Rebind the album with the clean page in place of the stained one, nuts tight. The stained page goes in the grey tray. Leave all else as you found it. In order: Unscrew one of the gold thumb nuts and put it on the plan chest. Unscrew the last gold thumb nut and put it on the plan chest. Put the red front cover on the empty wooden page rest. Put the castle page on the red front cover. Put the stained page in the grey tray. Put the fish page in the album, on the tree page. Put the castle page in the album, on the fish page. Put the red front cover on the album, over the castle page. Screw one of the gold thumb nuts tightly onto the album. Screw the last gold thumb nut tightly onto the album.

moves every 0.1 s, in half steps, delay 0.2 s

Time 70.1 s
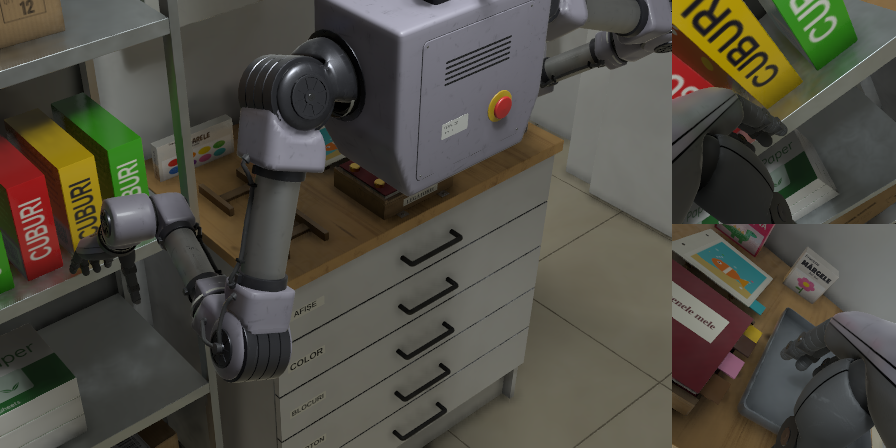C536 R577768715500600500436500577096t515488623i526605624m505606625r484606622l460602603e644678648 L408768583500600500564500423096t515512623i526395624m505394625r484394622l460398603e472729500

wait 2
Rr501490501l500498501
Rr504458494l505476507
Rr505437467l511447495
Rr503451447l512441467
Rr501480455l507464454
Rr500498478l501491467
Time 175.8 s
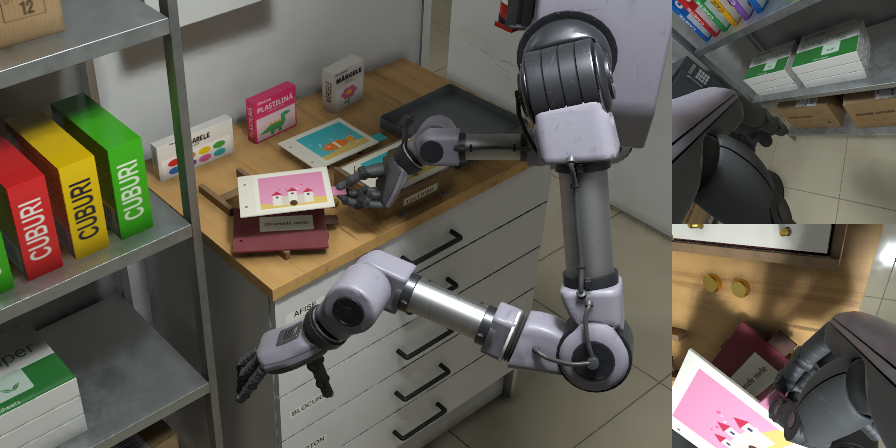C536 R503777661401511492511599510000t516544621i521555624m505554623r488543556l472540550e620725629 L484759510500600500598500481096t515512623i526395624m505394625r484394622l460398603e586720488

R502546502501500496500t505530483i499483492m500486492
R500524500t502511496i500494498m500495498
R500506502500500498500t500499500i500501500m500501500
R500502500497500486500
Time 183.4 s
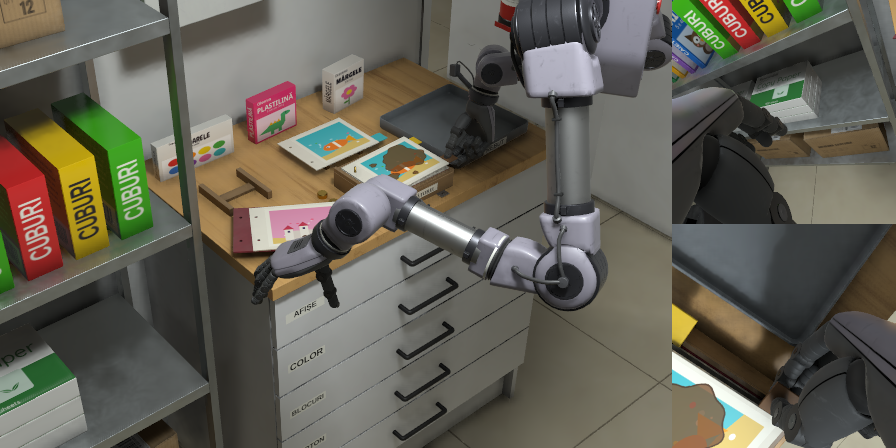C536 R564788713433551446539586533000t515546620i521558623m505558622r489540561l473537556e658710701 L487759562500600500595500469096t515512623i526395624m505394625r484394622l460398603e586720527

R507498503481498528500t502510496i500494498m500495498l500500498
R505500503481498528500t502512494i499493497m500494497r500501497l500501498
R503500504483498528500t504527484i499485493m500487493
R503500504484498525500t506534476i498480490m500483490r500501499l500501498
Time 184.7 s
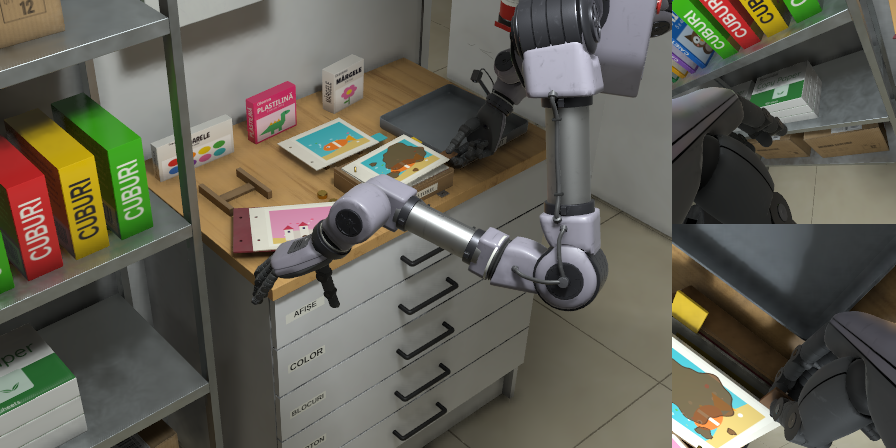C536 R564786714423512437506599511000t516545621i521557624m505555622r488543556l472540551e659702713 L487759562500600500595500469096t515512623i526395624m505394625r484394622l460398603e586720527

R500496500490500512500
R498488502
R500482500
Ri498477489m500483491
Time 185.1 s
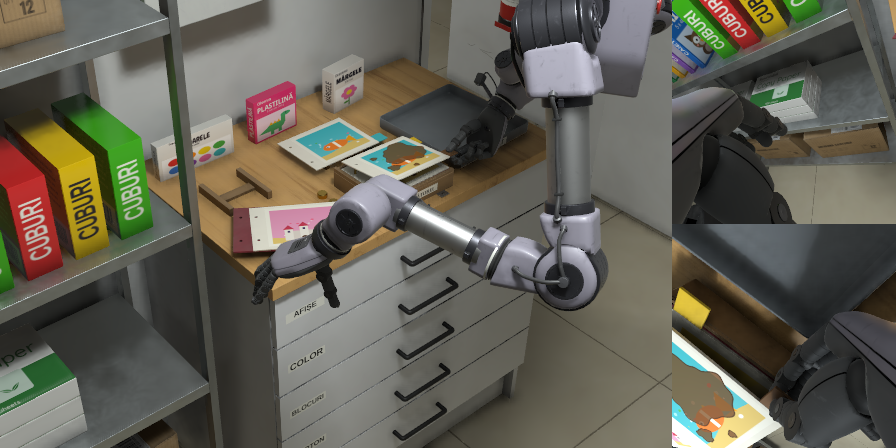C536 R564784714422502437499600505000t516545621i521557624m505555622r488543556l472540551e658702715 L487759562500600500595500469096t515512623i526395624m505394625r484394622l460398603e586720527

R500496500
R498498500498500502500
hold
R500500500
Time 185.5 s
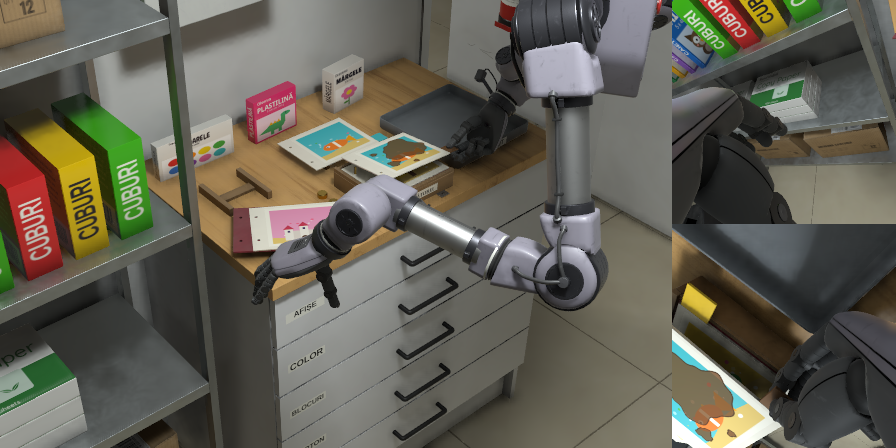C536 R564783714423502437498600505000t516545621i521557624m505555623r488543556l472540551e658700716 L487759562500600500595500469096t515512623i526395624m505394625r484394622l460398603e586720527

R502494502
R506464513502500500500
R511436528504500499500
R524450554506498499500
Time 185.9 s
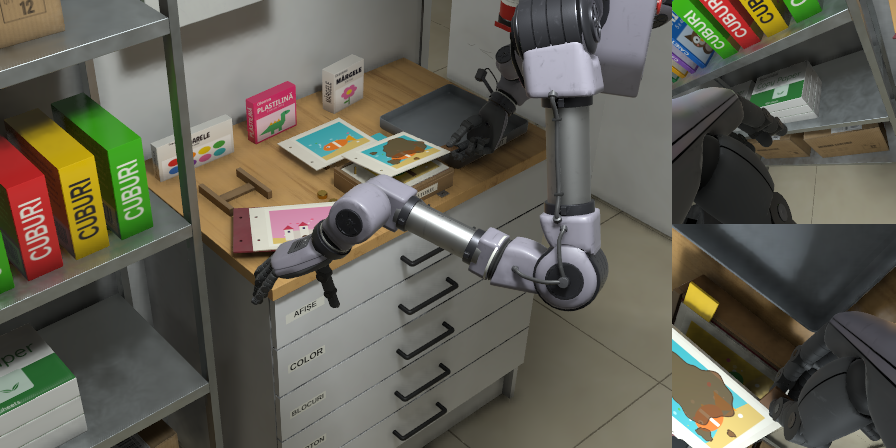C536 R565779715422502437498600505000t516545621i521557624m505555623r488543556l472540551e659697720 L487759562500600500595500469096t515512623i526395624m505394625r484394622l460398603e586720527

R535480577506498497500
R539498588508498497500
R539500590509498496500
R539500590510500498500
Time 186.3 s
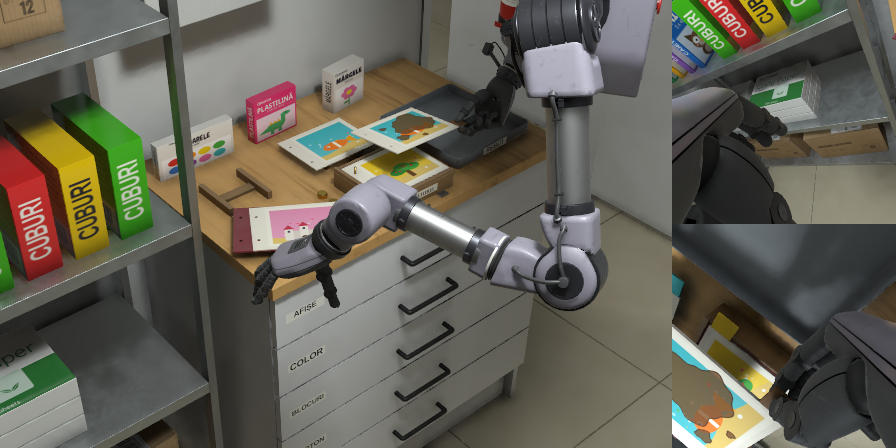C536 R571773728423507436501600510000t516545621i521557624m505555623r488543556l472540551e658683732 L487759562500600500595500469096t515512623i526395624m505394625r484394622l460398603e586720527

R539502592510500498500
R541502592508498497500
R539502590508498497500
R539502592509500496500
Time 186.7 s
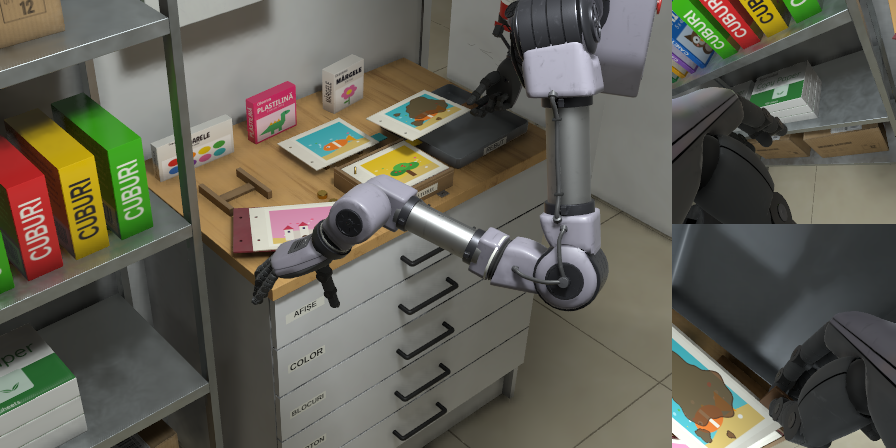C536 R579773748424513437503599517000t516545621i521557624m505554623r488543556l472540551e654677739 L487759562500600500595500469096t515512623i526395624m505394625r484394622l460398603e586720527

R539502590509500496500t506536475i498477488
R539508590511498494500
R533516579515498491500
R517534546516500485500
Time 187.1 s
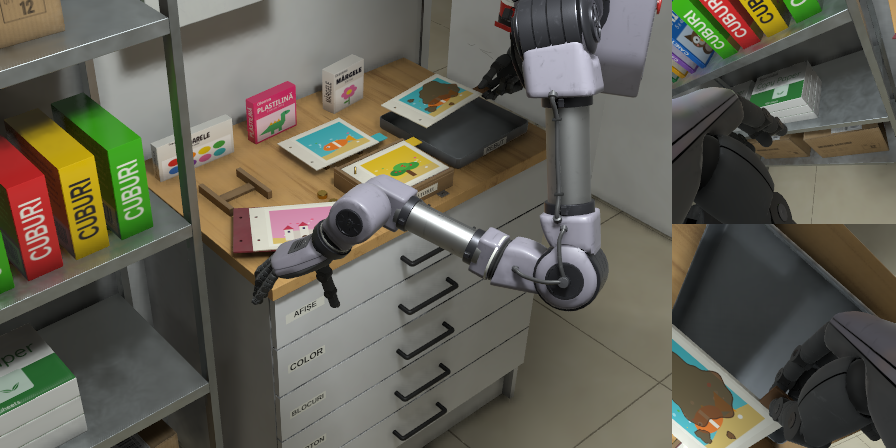C536 R588774768425520437506597524000t516545621i521557624m505554623r488543556l472540551e649680740 L487759562500600500595500469096t515512623i526395624m505394625r484394622l460398603e586720527

R503548514517502481500t504529483i499482491m500488493
R496548499514502487500t501511496i500494498m500496498
R496538499507500495500t500499500i500501500m500501500
R496522501
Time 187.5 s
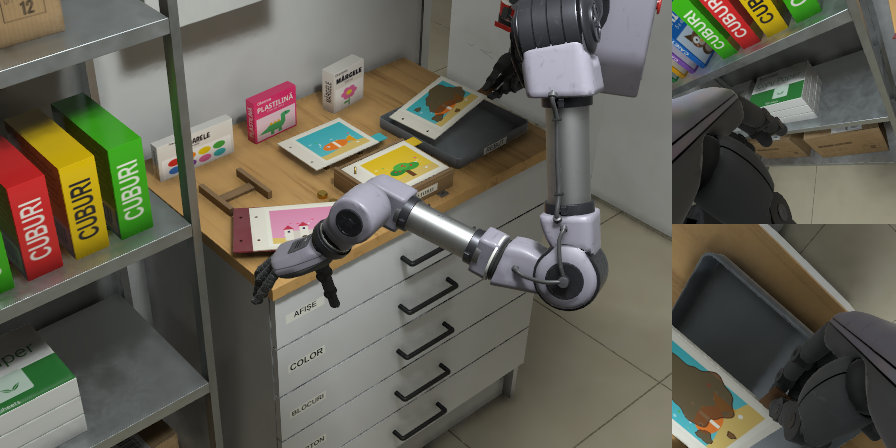C536 R592783776429536440517592535000t516544621i521557624m505555623r488543556l472540551e644688738 L487759562500600500595500469096t515512623i526395624m505394625r484394622l460398603e586720527

R498508500501500496500
R502502500510502486500
R502504498518504476500t499496502i500501501m500502502r500497510l501498508
R499504496519504472500t500502500i500498499m500500501r500498508l501498507
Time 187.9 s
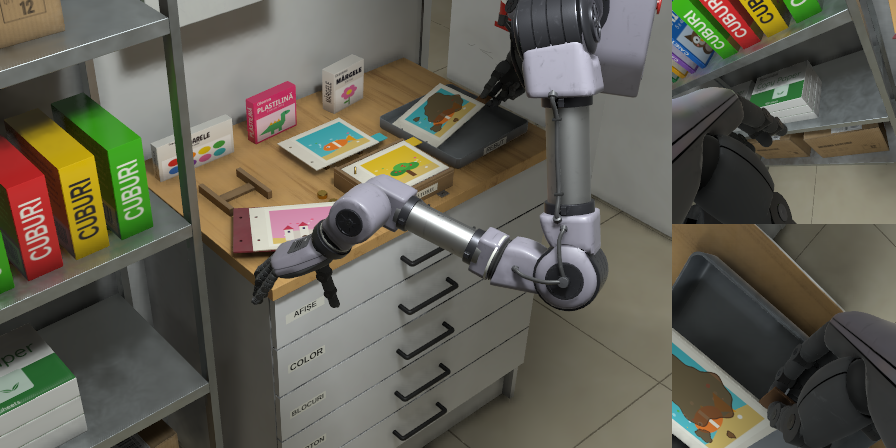C536 R591787776430542442522590538000t516542621i521559624m505556623r488543556l472540551e644689737 L487759562500600500595500469096t515512623i526395624m505394625r484394622l460398603e586720527

R495504495519504470500t501510497i500494498m500496498r500500503l500500503
R495504497521504470500t499494502i500500501m500501501r500500503l500500503
R495504497521504472500t499489503i500504502m500505502
R493506497521504472500t499486503i500505501m500507502
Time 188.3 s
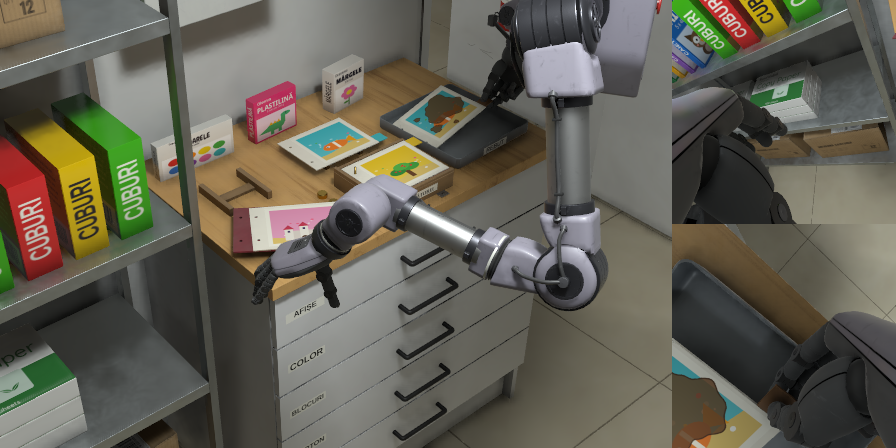C536 R591788776441564451541576550001t516542622i521558625m505557624r489541563l473538557e650686736 L487759562500600500595500469096t515512623i526395624m505394625r484394622l460398603e586720527

R493506497521504472500t500495501i500501500m500502500
R493506495519504472500t500497500i500502500m500503500
R493506495518504474500t500501499i500500499m500500499
R491506498514504479500t500498500i500503500m500503500
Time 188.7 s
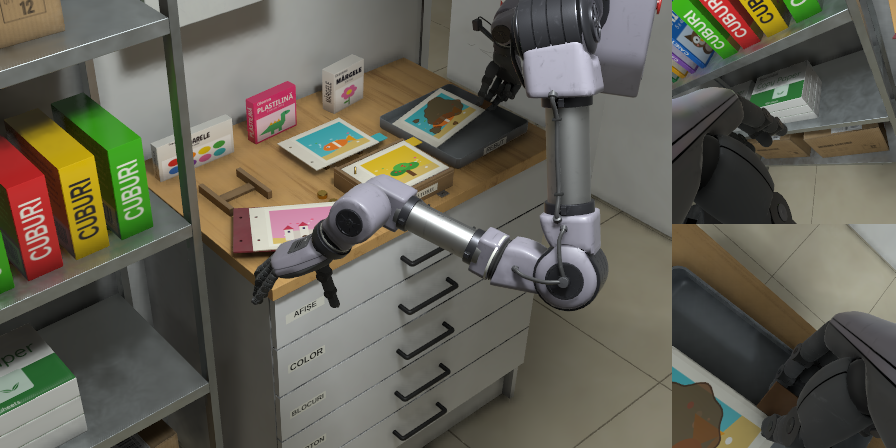C536 R591790776456582464557557559016t515531625i522562626m505562626r489540566l473538560e651692731 L487759562500600500595500469096t515512623i526395624m505394625r484394622l460398603e586720527

R493506497513504483500t501500500i500501500m500501500
R495506497511502484500t500496500i500503500m500503500
R495506495510500486500t500499500i500501500m500501500
R493506495508502488500t500496500i500504500m500504500
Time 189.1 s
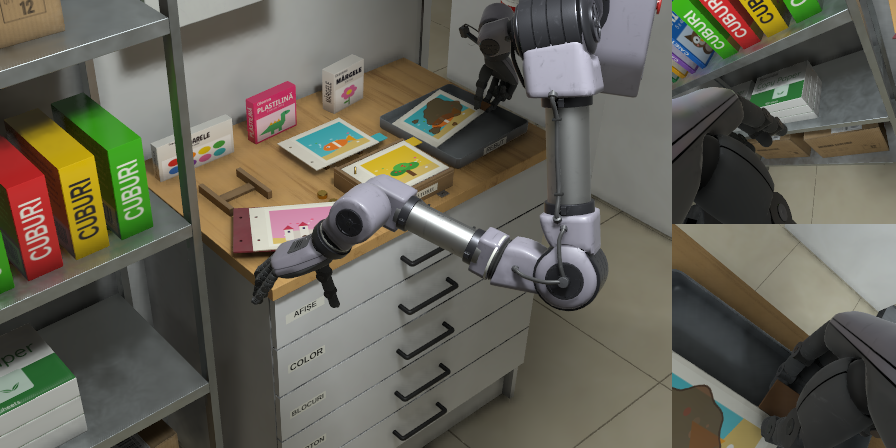C536 R590792775466590472565544562019t515530625i522564626m505564625r489540566l473538560e648699726 L487759562500600500595500469096t515512623i526395624m505394625r484394622l460398603e586720527

R495506495506502491500t500499500i500501500m500501500
R495504495504500491500t500496500i500503500m500504500
R495504495504500491500t500499500i500500499m500501500
R493506497507502493500t500496500i500503500m500504500
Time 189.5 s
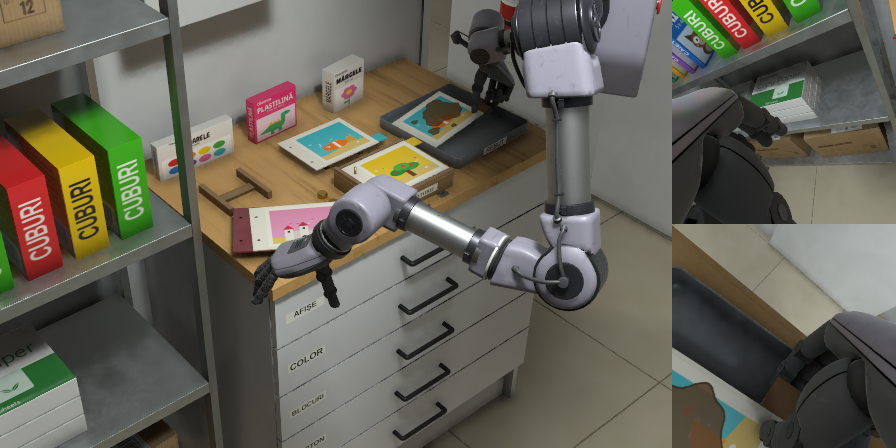C536 R589793774474594478569535564025t515527625i522568626m505567625r489540566l473538560e644705722 L487759562500600500595500469096t515512623i526395624m505394625r484394622l460398603e586720527

R495508497507502493500t500494500i501506500m500506500
Rt500491500i501510500m500508500
Ri501506500
R500500500500500498500t500497500
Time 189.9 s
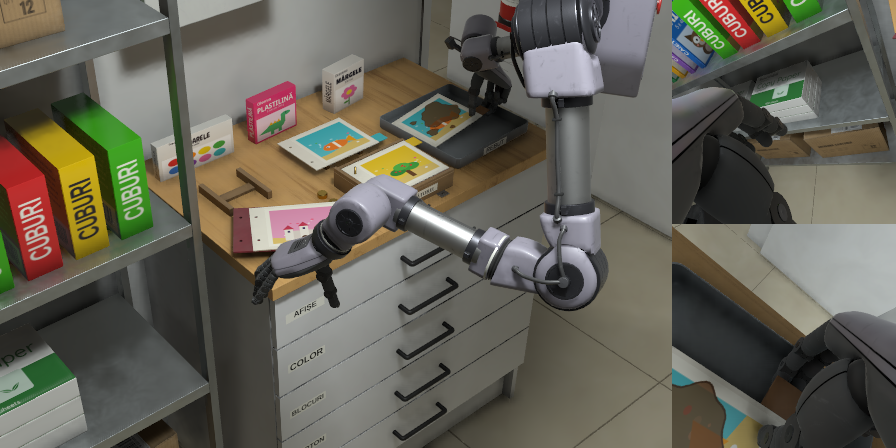C536 R588794774479596482571528564036t515521625i523573626m505573625r489540566l473538560e641710718 L487759562500600500595500469096t515512623i526395624m505394625r484394622l460398603e586720527

Rt500499500
hold
hold
R510486508
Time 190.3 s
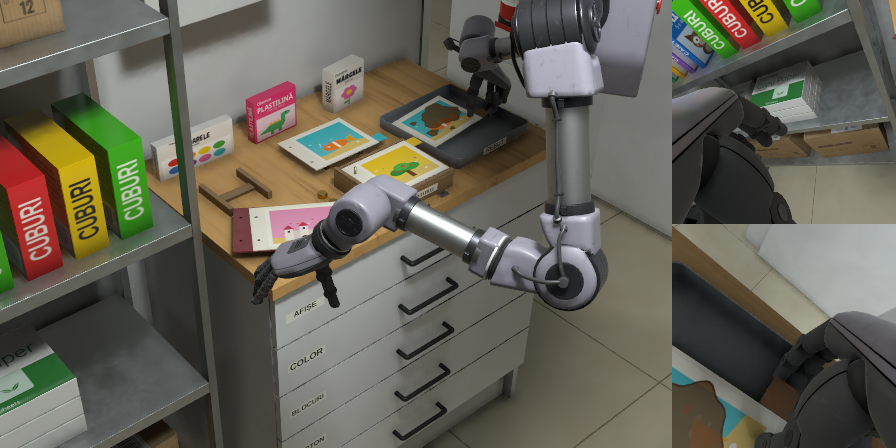C536 R588794774480596482572527564046t515516625i523578626m505577625r489540566l473538560e640710718 L487759562500600500595500469096t515512623i526395624m505394625r484394622l460398603e586720527

R517468517
R520442521
R508426513
R470438491498500502500
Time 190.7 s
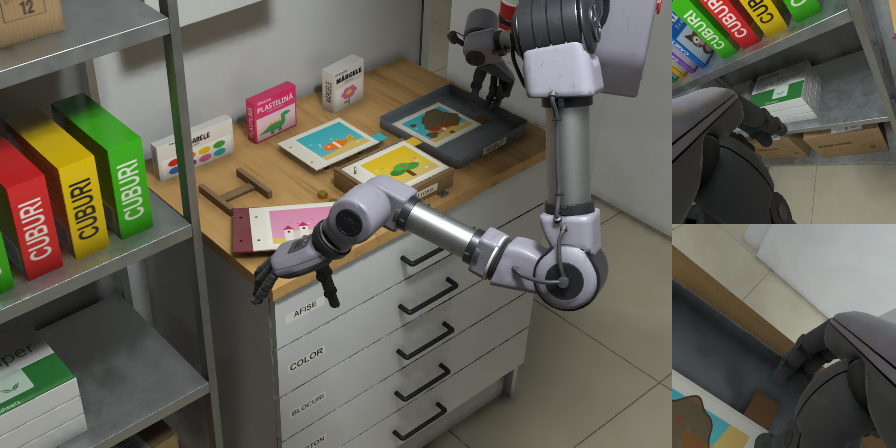C536 R591788776480596482572527564046t515516625i523577626m505577625r489540566l473538560e645704723 L487759562500600500595500469096t515512623i526395624m505394625r484394622l460398603e586720527

R427464469
R402486455496502503500
R398494456496502503500
R399496458496502503500
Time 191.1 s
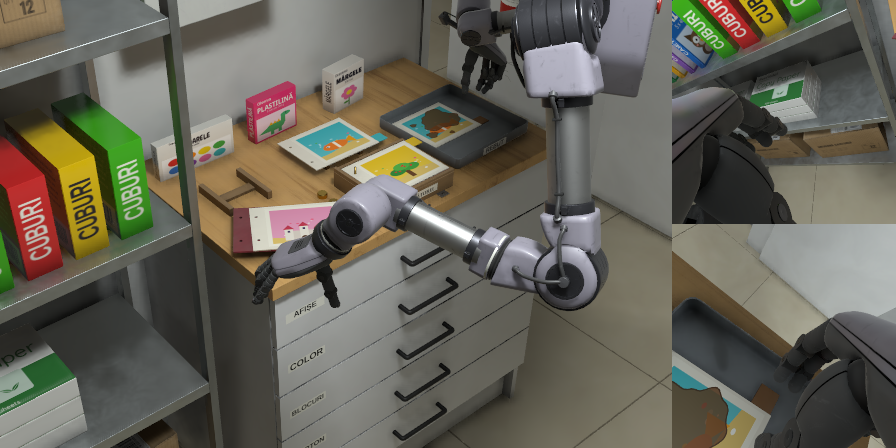C536 R578778771478596481572529563046t515516625i523577626m505577625r489540566l473538560e641706724 L487759562500600500595500469096t515512623i526395624m505394625r484394622l460398603e586720527

R398496456
R401496457498502502500
R400496455498502502500
R403496457498502502500
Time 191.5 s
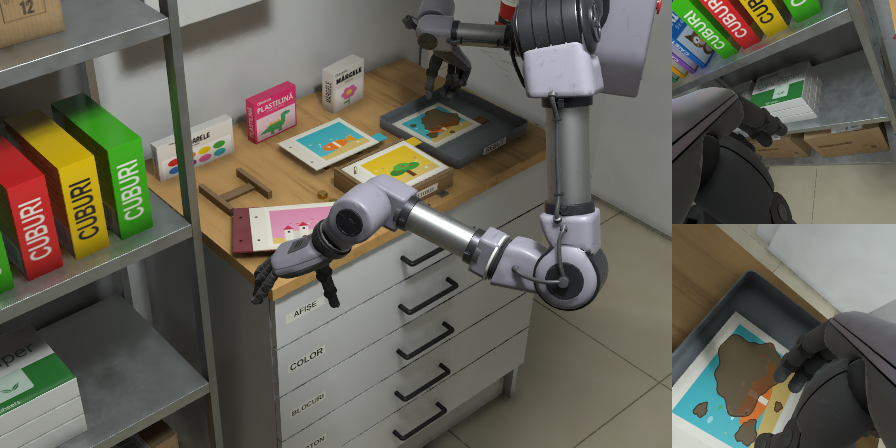C536 R556777762476595479572532562046t515516625i523577626m505577625r489540566l473538560e619719712 L487759562500600500595500469096t515512623i526395624m505394625r484394622l460398603e586720528

R399496458498502502500
R399496458498502502500
R405496459499502504500
R442498474
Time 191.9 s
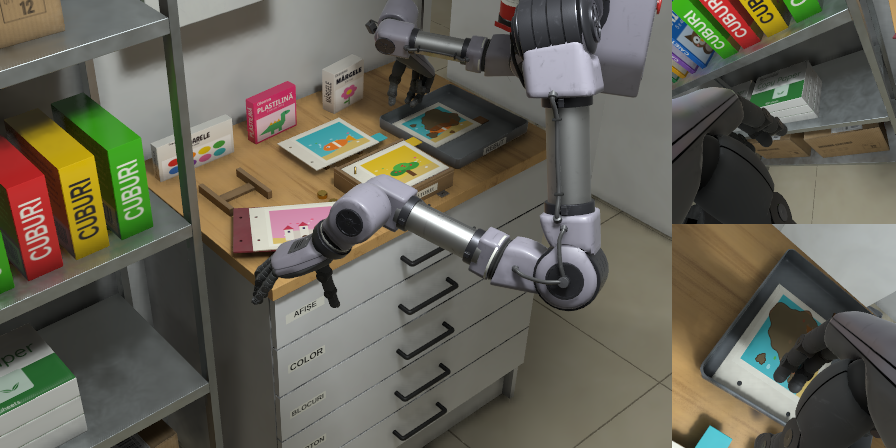C536 R534776753474594478572534560046t515516625i523577626m505577625r489540566l473538560e597722702 L487759562500600500595500469096t515512623i526395624m505394625r484394622l460398603e586720528

R482500491
hold
hold
R500536502
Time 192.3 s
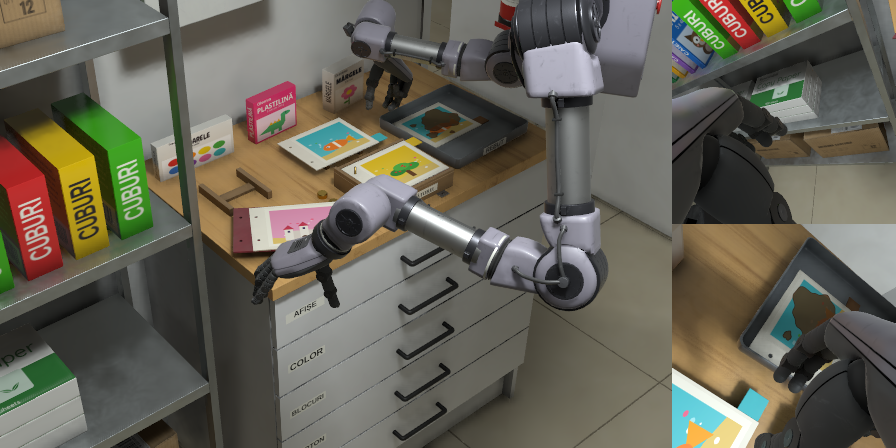C536 R527776749473594478572535560046t515516625i523577626m505577625r489540566l473538560e590722699 L487759562500600500595500469096t515512623i526395624m505394625r484394622l460398603e586720527

R500572502
R502580498
R498566498
R495554497
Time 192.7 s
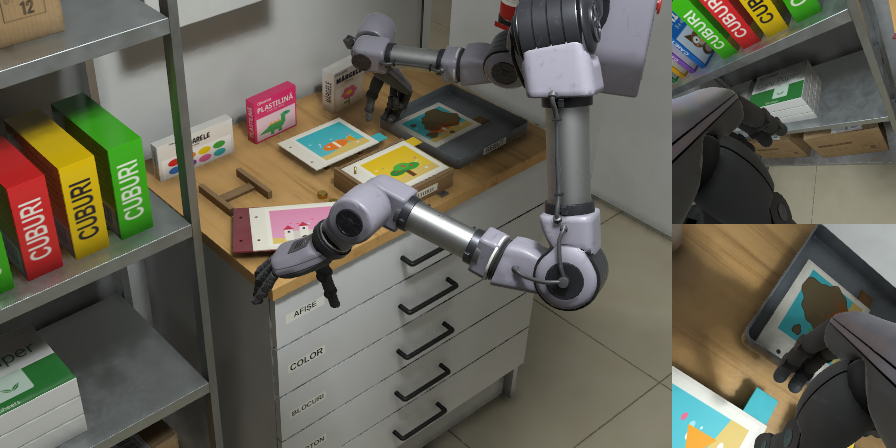C536 R527788749473594478572535560046t515516625i523577626m505577625r489540566l473538560e588722697 L487759562500600500595500469096t515512623i526395624m505394625r484394622l460398603e586720527

R495540493498500500500
R493522493495500505500
R495510495492500510500t500502500i500498500m500498500
R497504496490500512500t500504500
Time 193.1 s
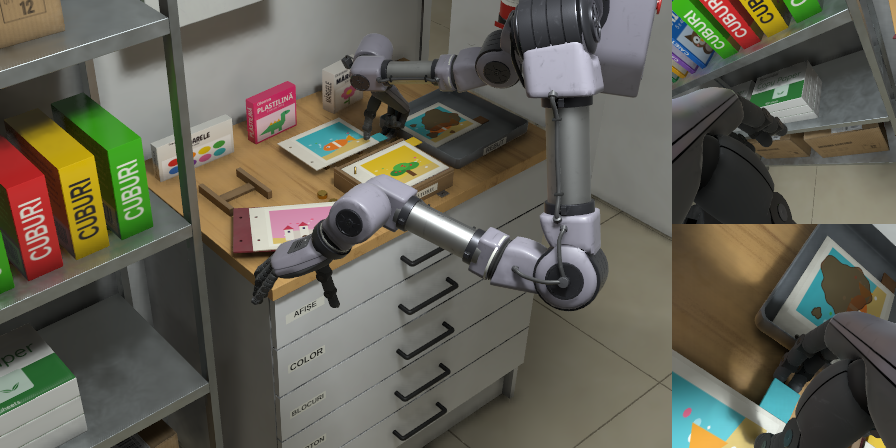C536 R525796748472593476572537559045t515516625i523577626m505576625r489540566l473538560e584721697 L487759562500600500595500469096t515512623i526395624m505394625r484394622l460398603e586720527

R500502498490500514500t501514498i499493499m500494499r500500498l500500498
R502504500490500512500t502529492i499485497m500487496r500500497
R505500503492500510500t503532489i499483496m500484495r500500497l500500497
R503492504494500509500t503527489i499484496m500485495r500500497
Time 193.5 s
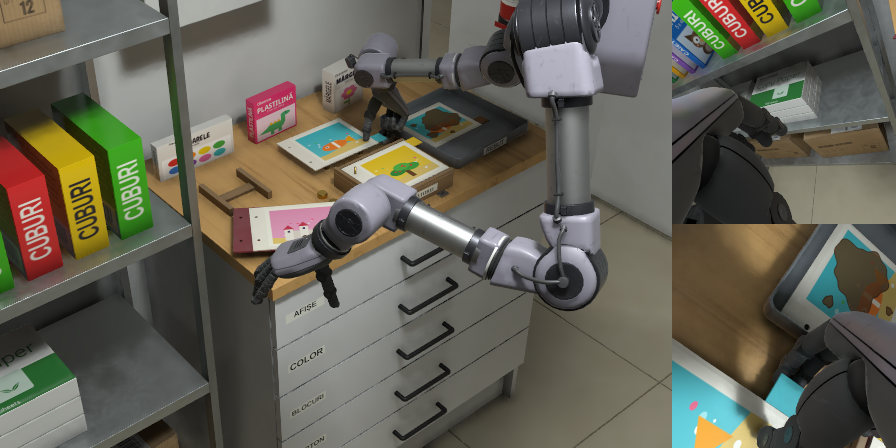C536 R525797747464588470568547556022t516532622i522569624m505568624r489540564l473538558e588721699 L487759562500600500595500469096t515512623i526395624m505394625r484394622l460398603e586720527

R507490503493500507500t502514495i499490497m500492497r500500497l500500498
R507490505493500507500t502512496i499488497m500491497r500500497l500500498
R505492503495500507500t502513495m500490496r500500497l500500498
R507494505495500507500m500492497r500501497l500500498
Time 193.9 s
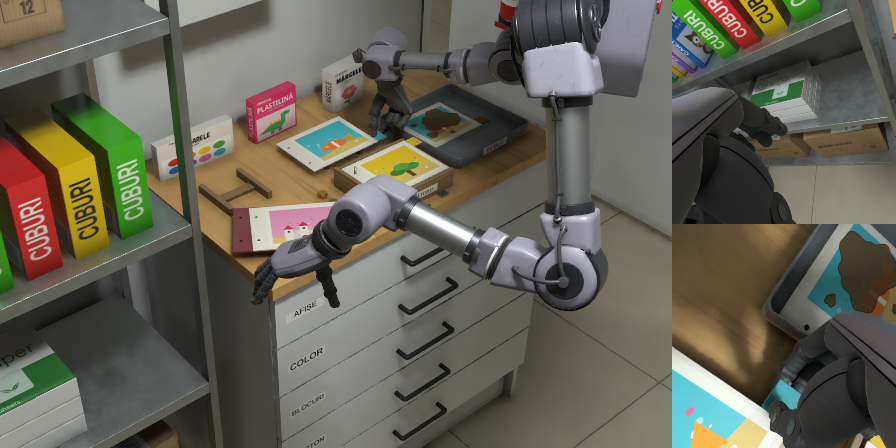C536 R525795748458584466565554554006t516542619i522564624m505563623r489540561l473538556e592722701 L487759562500600500595500469096t515512623i526395624m505394625r484394622l460398603e586720527

R507494505493500507500t503520491i499487496m500488495l500501498
R507494505490500512500t503524487i499485495m500486494r500501498l500501498
R505492505487500517500t503524488m500486494r500501498l500501498
R507490505484500521500t503520491i499488497m500487495r500501499
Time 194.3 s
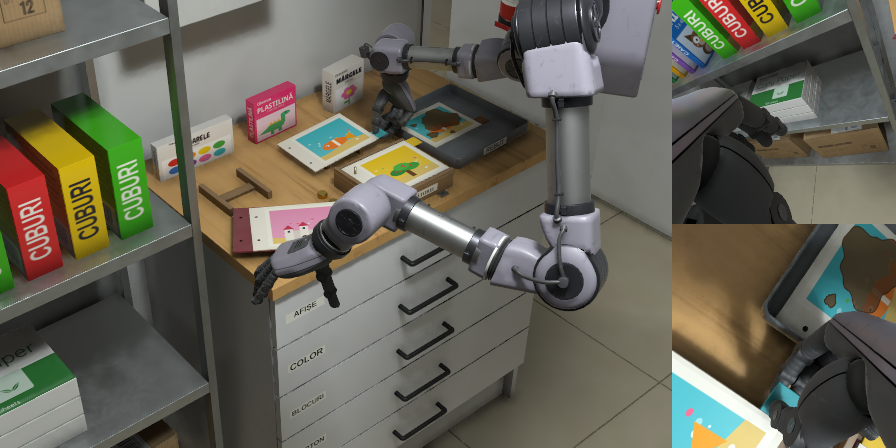C536 R526793749451578461560563550001t516544619i522560623m505560623r488541557l473539553e598721705 L487759562500600500595500469096t515512623i526395624m505394625r484394622l460398603e586720527

R507490505482498524500t503514495i499491498m500489496r500502499l500501499
R507490505480498526500t502507497i500494498m500493497
R505488503481498528500t501502499i500498499m500496498l500501499
R503490504481498530500t500499500i500501500m500499499
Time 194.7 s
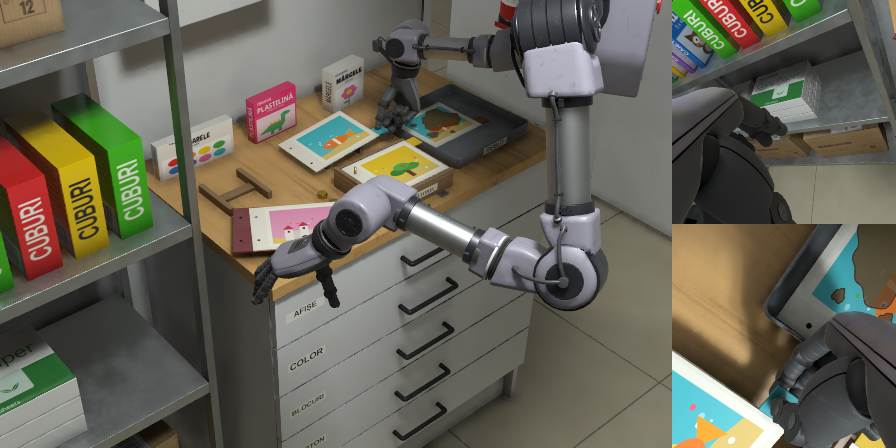C536 R527791749441565452549576542000t516545620i521558624m505558624r488543556l472539551e605720710 L487759562500600500595500469096t515512623i526395624m505394625r484394622l460398603e586720527

R500490502479498530500t500503499i500499500m500498499r500499501
R502490502479498530500t502519491i499491497m500491496r500499502l500500501
R500492502481498528500t505533478i499482492m500483490
R500496502489498516500t506534476i498481491m500482489r500501500
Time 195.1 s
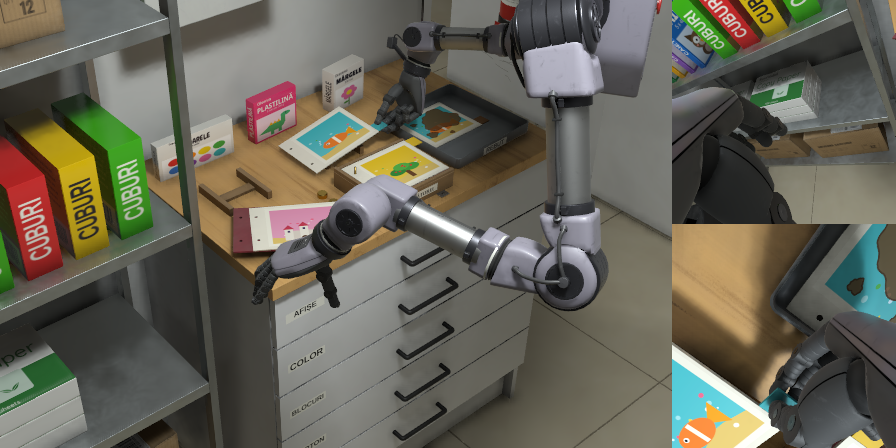C536 R527787749429539442527592528000t516545620i521558624m505557623r488543557l472540551e614716718 L487759562500600500595500469096t515512623i526395624m505394625r484394622l460398603e586720527

R500498502495500507500t506534476i498478490m500481489r500500499
Ri498477490m500481490r500500499l500500499
hold
Ri498477489
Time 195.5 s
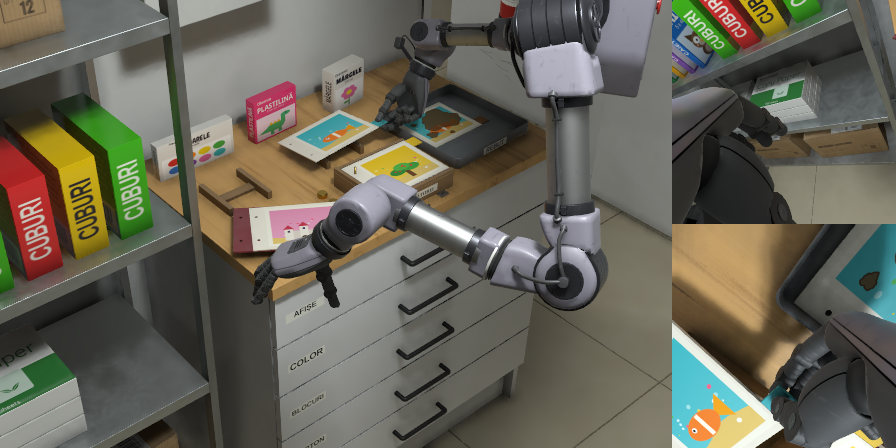C536 R527786749426530440520595523000t516547619i521559624m505556623r488543556l472540551e614714720 L487759562500600500595500469096t515512623i526395624m505394625r484394622l460398603e586720527

R500500498497498505500
R500500498492498512500
R498498500488500514500
R500494502490502512500
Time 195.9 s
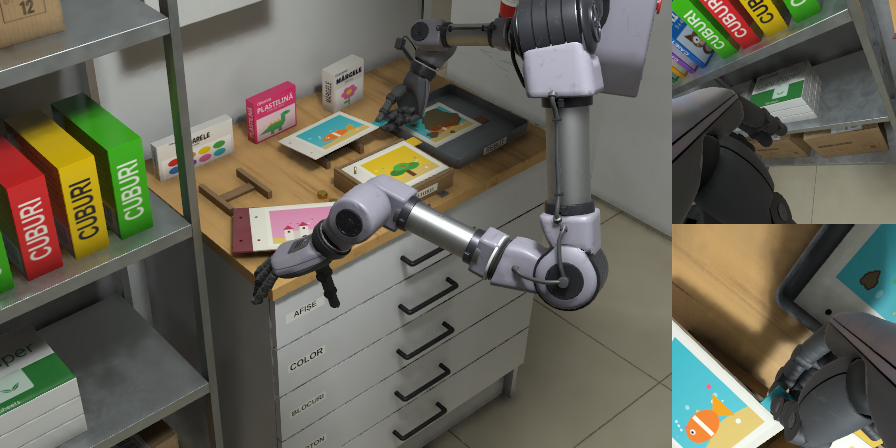C536 R527786749425526438516597520000t516546620i521558624m505555623r488543556l472540551e614714721 L487759562500600500595500469096t515512623i526395624m505394625r484394622l460398603e586720527

R500488502495500507500
R502480500
R500464500
R500450500
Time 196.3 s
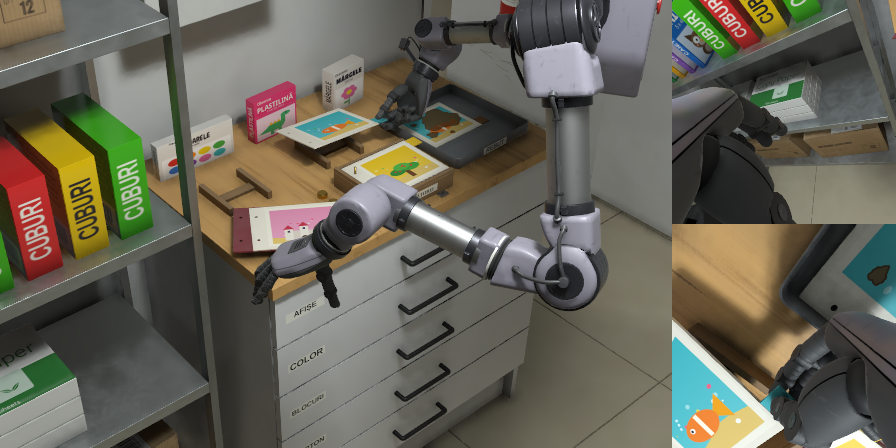C536 R527783749424519438511598516000t516546620i521558624m505555623r488543556l472540551e615713722 L487759562500600500595500469096t515512623i526395624m505394625r484394622l460398603e586720527

R500442502
R500446500
R500468498
R500488498
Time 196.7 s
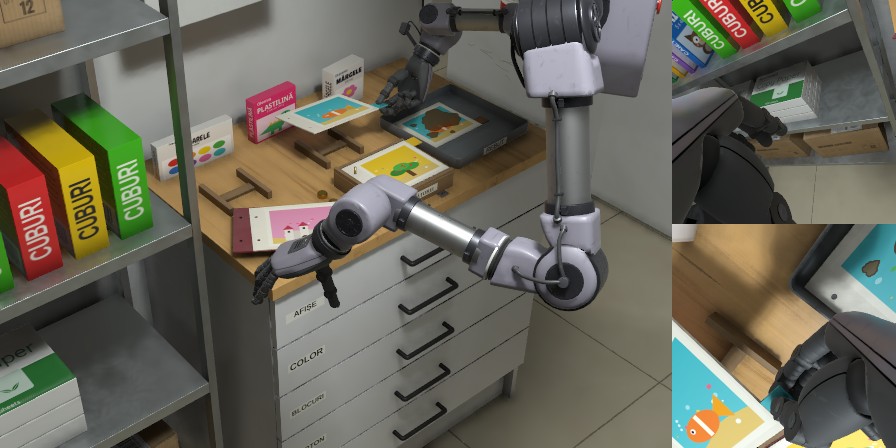C536 R527772749424519438511598516000t516546620i521558624m505555623r488543556l472540551e623709726 L487759562500600500595500469096t515512623i526395624m505394625r484394622l460398603e586720527

hold
R500500502
R506502497
R527504473504500501500
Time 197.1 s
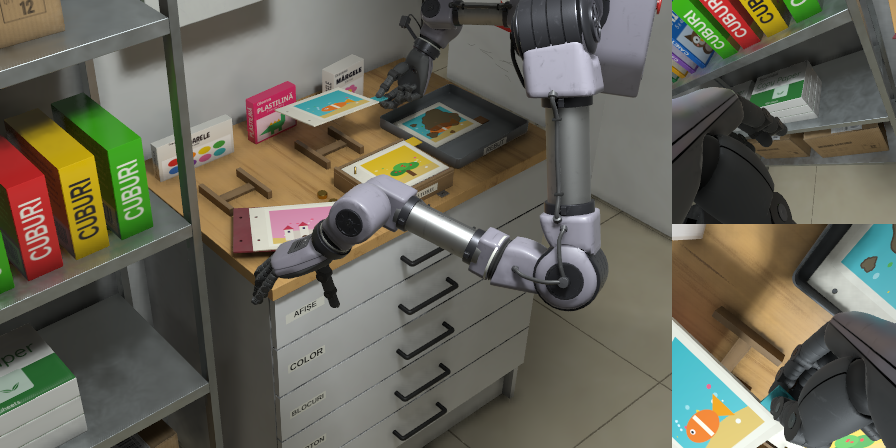C536 R527771749424519438511598516000t516546620i521558624m505555623r488543556l472540551e623708727 L487759562500600500595500469096t515512623i526395624m505394625r484394622l460398603e586720527

R555506447508500501500
R569508434510500500500
R569506434511500502500
R567506435511498502500
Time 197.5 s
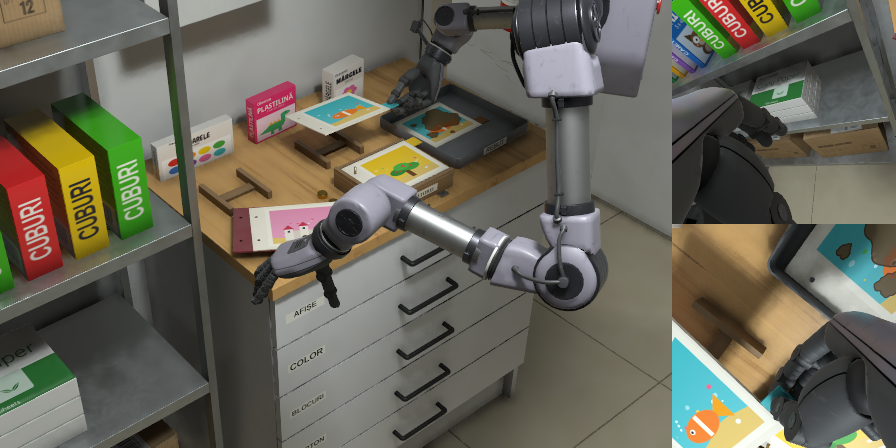C536 R537772740424522439511597522000t516546620i521558624m505555623r488543556l472540551e638705725 L487759562500600500595500469096t515512623i526395624m505394625r484394622l460398603e586720527

R569506434510498500500
R567506435510500500500
R565508435511500502500
R565512435509498502500
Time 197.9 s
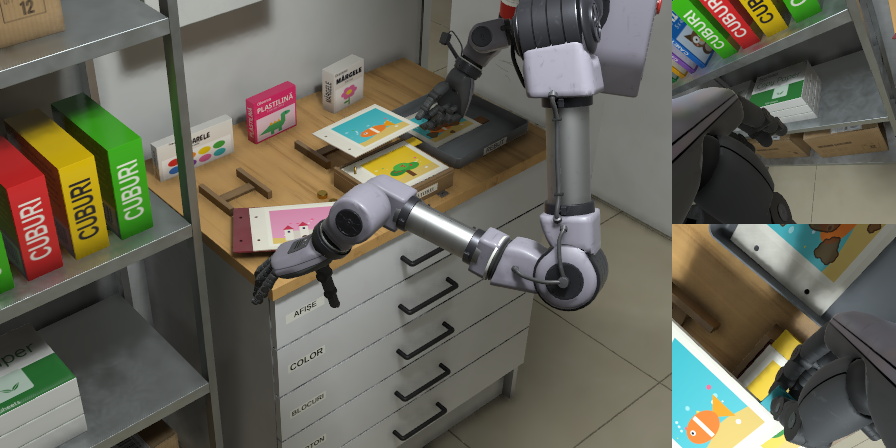C536 R552773726424527441511595530000t516546620i521558624m505555623r488543556l472540551e655699721 L487759562500600500595500469096t515512623i526395624m505394625r484394622l460398603e586720527

R558514442508498501500
R538524464
R516532485502500502500
R500522498
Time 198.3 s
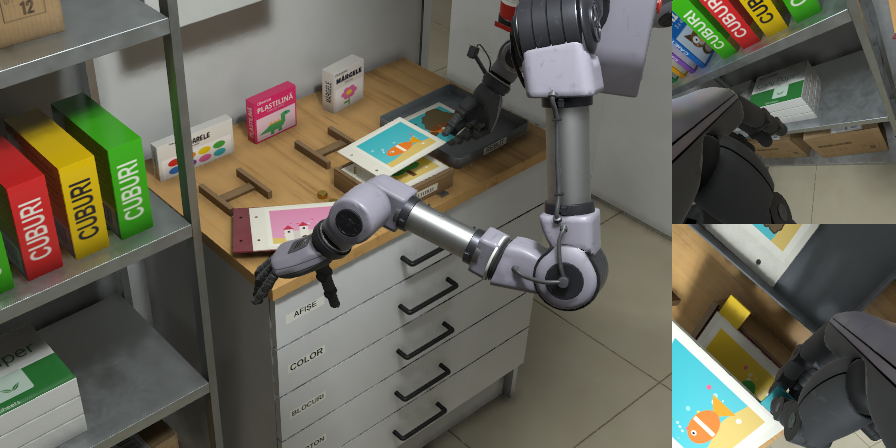C536 R564777714425531442511593536000t516546620i521558624m505555623r488543556l472540551e666698711 L487759562500600500595500469096t515512623i526395624m505394625r484394622l460398603e586720527

hold
hold
hold
R500506500
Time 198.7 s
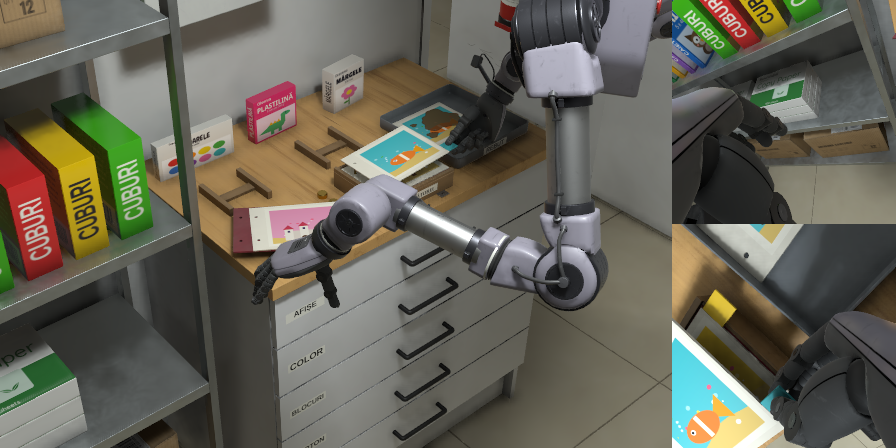C536 R564780714425531442510593536000t516546620i521558624m505555623r488543556l472540551e665700708 L487759562500600500595500469096t515512623i526395624m505394625r484394622l460398603e586720527

R500510500500502500500
R500510500
R500510500t505534476m500483490
R498508502
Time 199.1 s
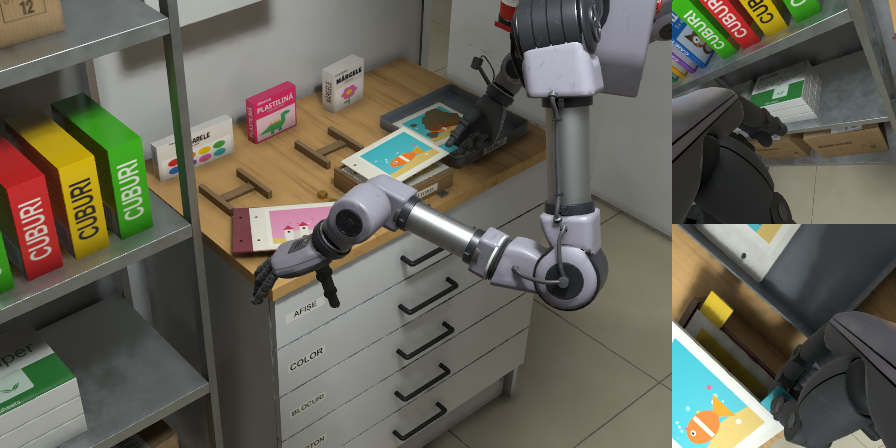C536 R564782714424531443510593536000t516546620i521558624m505555623r488543556l472540551e665701707 L487759562500600500595500469096t515512623i526395624m505394625r484394622l460398603e586720527

R497504505
R500502502
R504502499
R505502495
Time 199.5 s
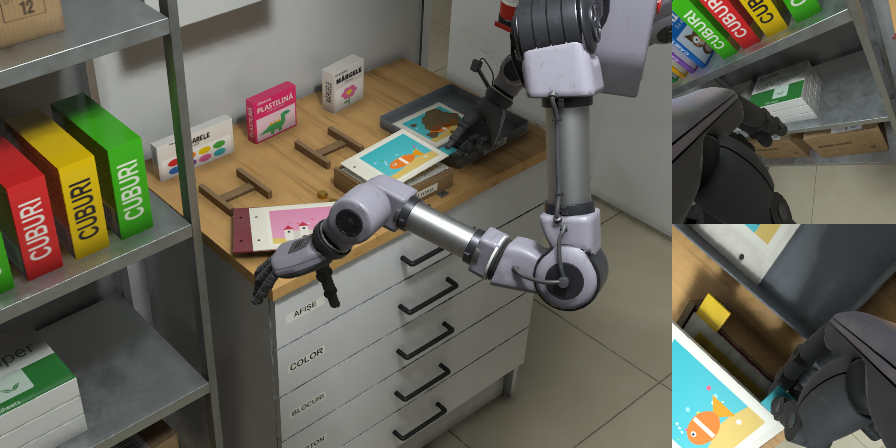C536 R563783714424531443510593536000t516546620i521558625m505555623r488543556l472540551e664702706 L487759562500600500595500469096t515512623i526395624m505394625r484394622l460398603e586720527

R501502496
R497502496
R494502499
R496502503
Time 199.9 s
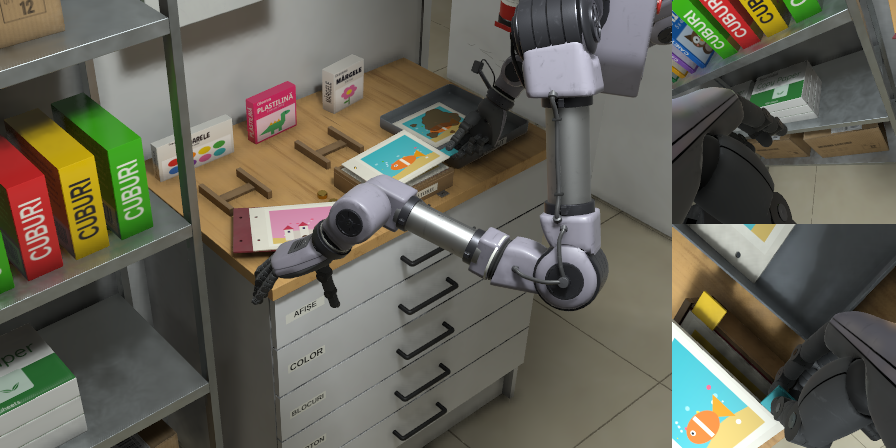C536 R564784714424531443510593536000t516546620i521558625m505555623r488543556l472540551e664703705 L487759562500600500595500469096t515512623i526395624m505394625r484394622l460398603e586720527

hold
R500500502
hold
hold
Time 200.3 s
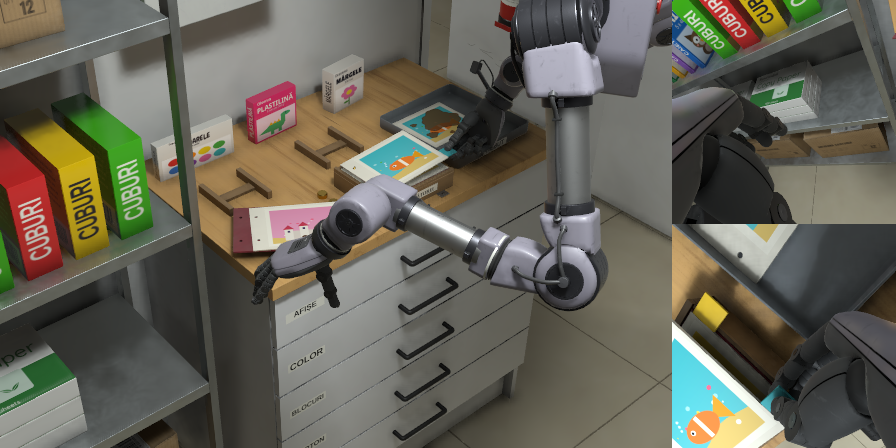C536 R563784714424531443510593536000t516546620i521558625m505555623r488543556l472540551e664703705 L487759562500600500595500469096t515512623i526395624m505394625r484394622l460398603e586720527

R502504500501500496500t502519490i499488495m500491496
R502506500503500493500t500499500i500499500m500499500
R500504498i500501500m500500499
R498502498502500498500m500500499
R498502498506502487500t500502499i500499499
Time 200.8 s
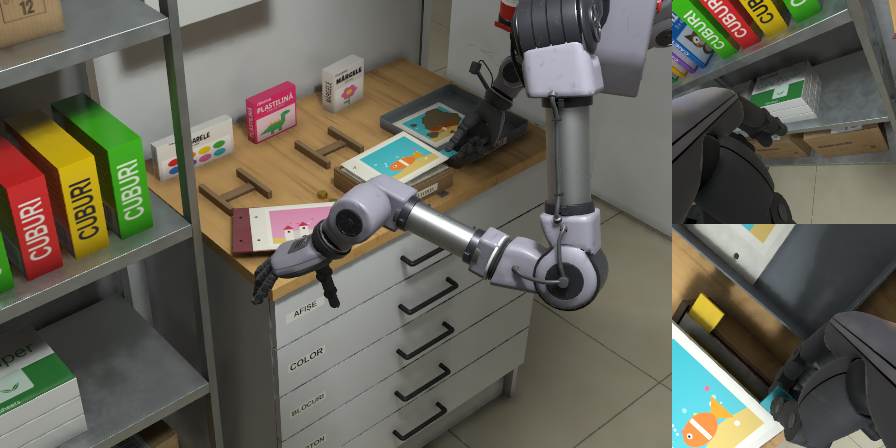C536 R564785714425534443513592537000t516544620i522559625m505556624r488543556l472540551e663704704 L487759562500600500595500469096t515512623i526395624m505394625r484394622l460398603e586720527

R497504496511506472500t499495503i500501500m500503502r500497510l501498508
R495506497514506467500t500498502i500497499m500499500r500498508
R493506497514506465500t500503500i500496499m500497499r500499503l500499503
R493506497514506465500t501503498i500499500m500498499r500501495l500501496
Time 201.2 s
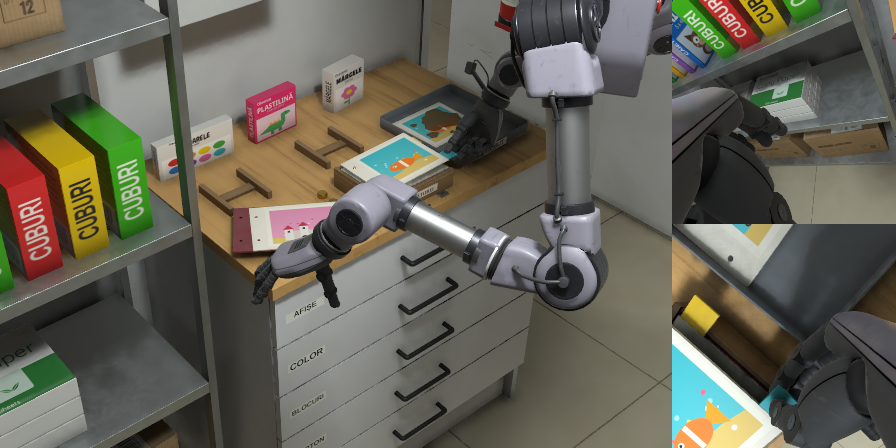C536 R564786714429547447527587541003t515542622i522561625m505559624r489540562l473538555e661709698 L487759562500600500595500469096t515512623i526395624m505394625r484394622l460398603e586720527

R493506497514506465500
R493506495513506469500i500501500m500500499r500502496l500501496
R491506496509504474500
R491508496508504476500t500502499m500499499
